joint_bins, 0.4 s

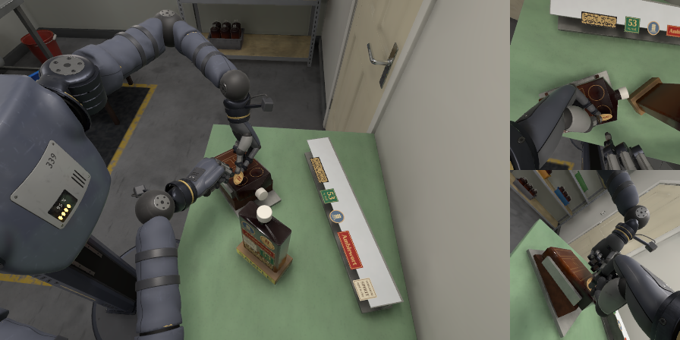R joints 58 16 -86 126 10 -60 37, 379 156 137, 45 31 -84, 23 87 44, 0, tips 21 44 81, 17 48 125, 6 44 75, -10 40 66, -22 39 60. L joints 77 72 -85 121 -87 66 -80, 417 199 131, -29 -75 -59, -53 -39 75, 0, tips 15 -41 124, 17 -51 125, 6 -45 63, -10 -43 56, -22 -42 50. Torso joints 690. Camera 508 -240 726, -7 59 -80, 100 8 -3

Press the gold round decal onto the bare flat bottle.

128 128 128 128 128 128 128 0 128 128 128 128 128 128 128 128 128 128 128 128 128 128 128 126 125 127 125 126 127 127 0 128 128 128 128 128 128 128 128 128 128 128 128 128 128 128 128
